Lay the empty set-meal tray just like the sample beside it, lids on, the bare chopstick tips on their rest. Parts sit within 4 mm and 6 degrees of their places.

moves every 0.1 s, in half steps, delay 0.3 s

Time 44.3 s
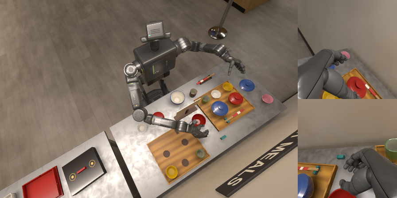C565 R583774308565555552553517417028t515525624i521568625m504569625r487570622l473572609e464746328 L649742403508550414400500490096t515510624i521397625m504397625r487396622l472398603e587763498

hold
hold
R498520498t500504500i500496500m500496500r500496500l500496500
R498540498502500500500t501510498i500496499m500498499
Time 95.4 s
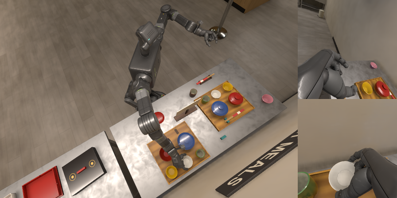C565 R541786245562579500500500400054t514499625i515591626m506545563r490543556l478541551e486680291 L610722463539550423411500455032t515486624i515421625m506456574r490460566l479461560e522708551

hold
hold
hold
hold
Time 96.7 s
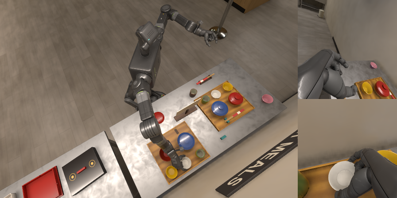C565 R541794244562578500499501400054t515499625i515591626m506545563r490543556l478541551e486688288 L610722463539550423411500455032t515486624i515421625m506456574r490460566l479461560e522708551

hold
Rt499510501
Rt499505501i500495501
Rt501500500i499500500
Rt500499500i500501500
Rt500499500i500501500
Rt500498500i501502500
Rt500498500i500503500
Rt500494499i500509499m500499504r500499504l500500502
Rm500498507l500499503
Rt500498500m500498507r500497504l501498506
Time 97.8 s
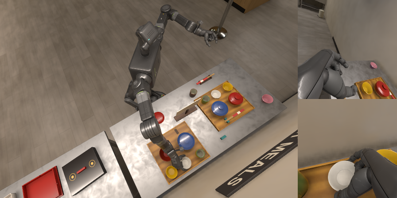C565 R541795244562578500499501400059t516496625i516593626m506545563r490543556l478541551e486688288 L610722463539550423411500455032t515486624i515421625m506456574r490460566l479461560e522708551

Rm500500506r500499505
Rm500501504r500499505l500500503
Rt499500500m500501503r500500504l500500502
hold
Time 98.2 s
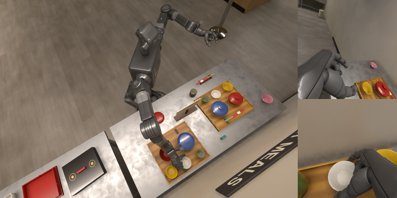C565 R541795244562578500499501400066t515491624i515602625m506543571r490540562l479539557e486688288 L610722463539550423411500455032t515486624i515421625m506456574r490460566l479461560e522708551

hold
Rr500500501l500500501
hold
R500488502
R500466504500500498500
R502438510500500496500
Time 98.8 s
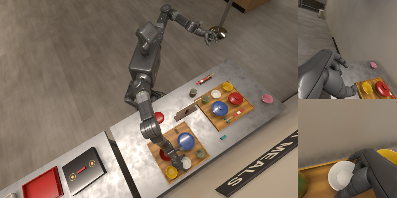C565 R541795244562578500499501400067t515491624i515602625m506544574r490540566l478540559e486688288 L610722463539550423411500455032t515486624i515421625m506456574r490460566l479461560e522708551

R501416522500498494500
R499402534500496490500
R498400542501494486500
R498406550501492482500
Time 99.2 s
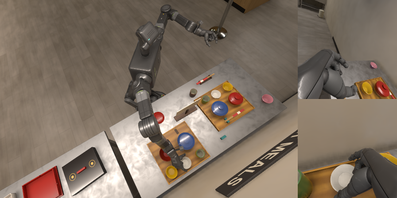C565 R541782247565576500499501400067t515491624i515602625m506544574r490540566l478540559e483679291 L610722463539550423411500455032t515486624i515421625m506456574r490460566l479461560e522708551

R498412560499490480500
R497418568501490478500
R497420568501490476500
R499420570501490476500
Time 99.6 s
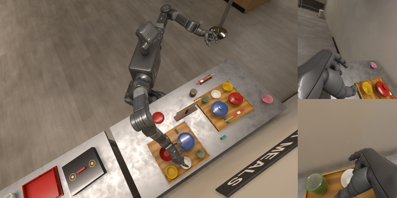C565 R540765256572569503504501400067t515491624i515602625m506544574r490540566l478540559e473666296 L610722463539550423411500455032t515486624i515421625m506456574r490460566l479461560e522708551

R499422568501490476500
R500430560503492480500
R500446546503492484500
R501468528502494490500
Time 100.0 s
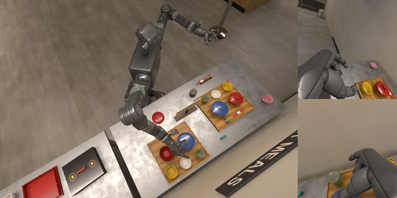C565 R540749270582557508510500401067t515491624i515602625m506544574r490540566l478540559e462657302 L610722463539550423411500455032t515486624i515421625m506456574r490460566l479461560e522708551

R502486512
hold
R502500498500500500500
hold
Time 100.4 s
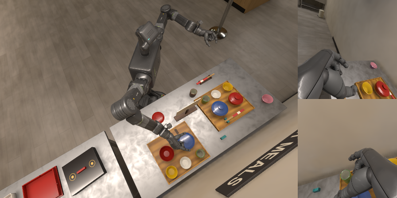C565 R540742277586550512514500401067t515491624i515602625m506544574r490540566l478540559e456654306 L610722464539550423411500455032t515486624i515421625m506456574r490460566l479461560e522708551

hold
B500500496
B500500488
B500500478
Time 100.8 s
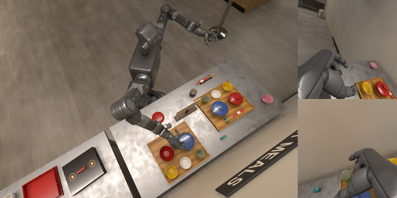C565 R540742276586550512514500401067t515491624i515602625m506544574r490540566l478540559e456654305 L610722463539550423411500455032t515486624i515421625m506456574r490460566l479461560e522708551

B500500469
B500500461
B500500453
B500500445
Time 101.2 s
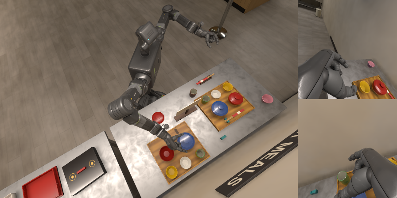C565 R530742273586550506507500400067t515491624i515602625m506544574r490540566l478540559e450654307 L613722455534550420408500461032t515486624i515421625m506456574r490460566l479461560e529708549

B500500438
B500500432
B500500426
B500500422
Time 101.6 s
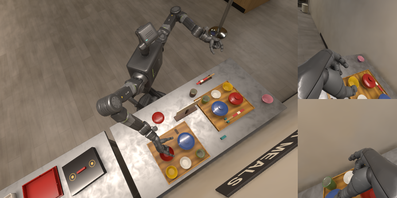C565 R509742267586550494493500400067t515491624i515602625m506544574r490540566l478540559e433654313 L616722436522550416403500474032t515486624i515421625m506456574r490460566l479461560e548708540

B500500419
B500500416
B500500413
B500501412
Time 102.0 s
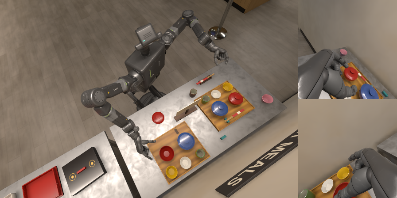C565 R475742264583550476472500404067t515491624i515602625m506544574r490540566l478540559e411654325 L616722406504550413400500496032t515486624i515421625m506456574r490460566l479461560e572708522

B500501413
B500500413
B500500415
B500500419
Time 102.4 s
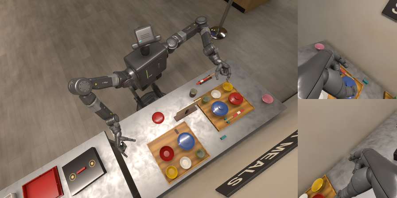C565 R437742270575550456449500414067t515491624i515602625m506544574r490540566l478540559e390654345 L609722373482550415402500520032t515486624i515421625m506456574r490460566l479461560e595708496

B500500423
B500500429
B500500434
B500500440
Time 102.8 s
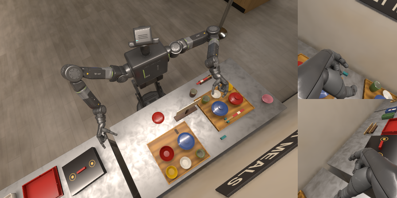C565 R403742284562550440431500428067t515491624i515602625m506544574r490540566l478540559e375654368 L594722344463550422410500543032t515486624i515421625m506456574r490460566l479461560e609708467

B500500448
B500500455
B500500465
B500500472
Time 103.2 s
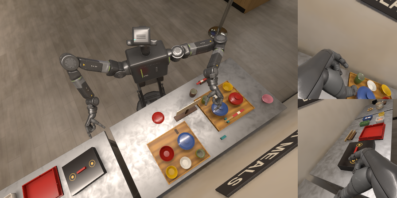C565 R381742300551550430419500441067t515491624i515602625m506544574r490540566l478540559e367654387 L579722325450550429418500558032t515486624i515421625m506456574r490460566l479461560e615708444

B500500482
B500500491
hold
hold
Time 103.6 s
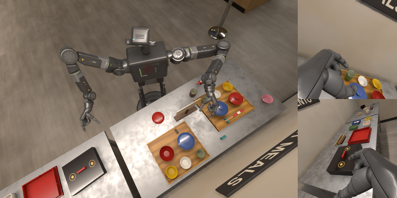C565 R371742309545550426414500449067t515491624i515602625m506544574r490540566l478540559e365654396 L570722317444550434424500565032t515486624i515421625m506456574r490460566l479461560e617708432

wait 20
Le500500500
Le500500500
Le500500500
Le500500500
Le500500500
Le500500500
hold
hold
L514518491504502496500t500495500i500505500
L533538481508506492500
L551562472513508486500t500495500i500505500
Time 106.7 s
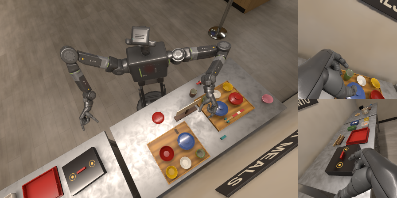C565 R371742309544550426414500449067t515491624i515602625m506544574r490540566l478540559e365654397 L570722317444550434424500565032t515486624i515421625m506456574r490460566l479461560e617708432

L561576464517510485500t500496500i500504500
L568584463519512483500t500496500
L570586461517512483500t501491499i501509499m500500499l500499499
L570586463517512481500t500499500i500501500m500500501
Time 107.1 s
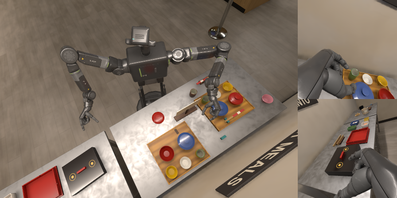C565 R371742309544550426414500449067t515491624i515602625m506544574r490540566l478540559e365654397 L579733313445559441427501568024t515480624i515427625m506456574r490460566l479461560e617709430

L570586463517510479500t500493499i500507499m500500499
L568584463515510479500t499503501i499497501m500500501l501500500
L568586463515512479500
L568586463515512479500
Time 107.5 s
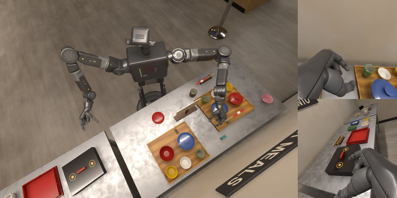C565 R371742309544550426414500449067t515491624i515602625m506544574r490540566l478540559e365654397 L593750306449572453433501574016t515475624i515432625m506456574r490460566l478460559e617713424

L568586463515512479500
L568588463515510479500
L566586463513510478500e482530437
L561588466513510478500e479530435
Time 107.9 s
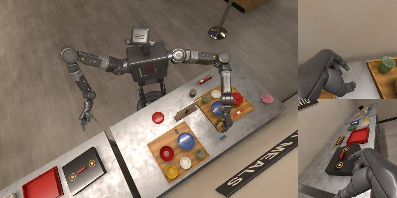C565 R371742309544550426414500449067t515491624i515602625m506544574r490540566l478540559e365654397 L606768299456583465440502580019t515478625i515429626m506456575r490460566l479461559e616720413

L557586470511510480500
L545576478509508484500
L531558483504504488500
L514530493
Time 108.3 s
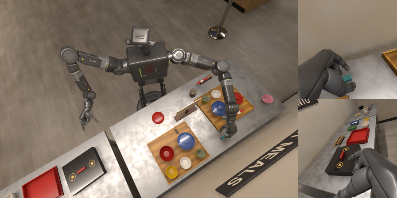C565 R371742309544550426414500449067t515491624i515602625m506544574r490540566l478540559e365654397 L619786293465590476446502584020t515478625i515429626m506456575r490460566l479461559e612726401

L506510498
hold
hold
L500498500
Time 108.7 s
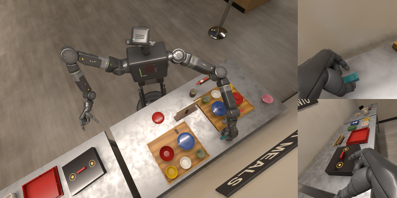C565 R371742308544550426414500449067t515491624i515602625m506544574r490540566l478540559e365654397 L623794291469593478448503585020t515478625i515429626m506456575r490460566l479461559e609730396

L498506500t500499500i500501500
L498516498
L498524498500502498500
L500524498
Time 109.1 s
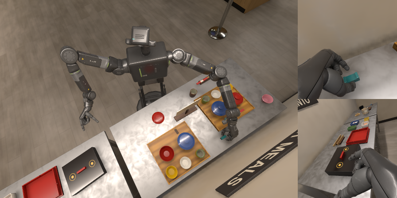C565 R371742309544550426414500449067t515491624i515602625m506544574r490540566l478540559e365654397 L623794291469593478448503585019t515477625i515430626m506456575r490460566l479461559e609730396

L498518498
hold
hold
hold
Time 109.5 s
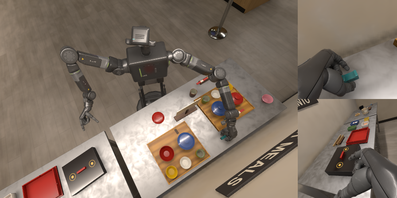C565 R371742308544550426414500449067t515491624i515602625m506544574r490540566l478540559e365654397 L623799290470593478448503586018t515477625i515430626m506456575r490460566l479461559e607733394

hold
hold
hold
L500496500
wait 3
Lt500496500i500505500
